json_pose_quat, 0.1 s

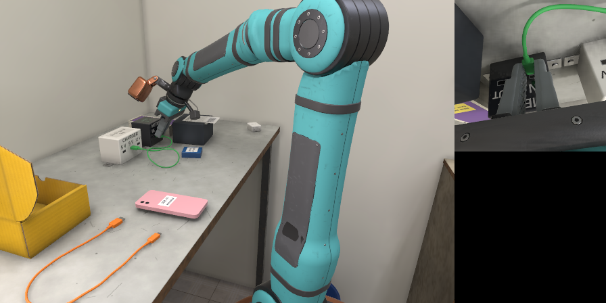R 497 -387 908, 47 -8 -88, 17 99 0, 11. Base. Camera 109 602 1248, 15 -92 -36, -99 -17 1
{"arm": {"position": [0.497, -0.387, 0.908], "rotation": [0.248, 0.084, 0.965, -0.019], "gripper": 0.011}, "base": [0.000, 0.000, 0.000]}

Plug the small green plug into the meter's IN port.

{"arm": {"position": [0.504, -0.389, 0.908], "rotation": [0.248, 0.084, 0.965, -0.020], "gripper": 0.000}}
